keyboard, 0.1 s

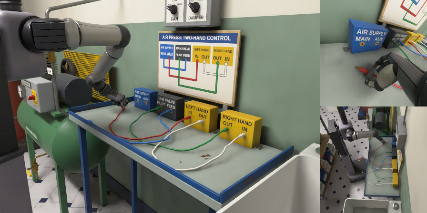R -201 359 1257, 11 88 46, 97 -1 -23, 8, tips 15 25 91, 15 54 91, 5 37 63, -8 34 55. Base. Camera 386, 0 27 96, 100 -1 0

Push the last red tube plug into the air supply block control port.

> d2 f5 w1 q1
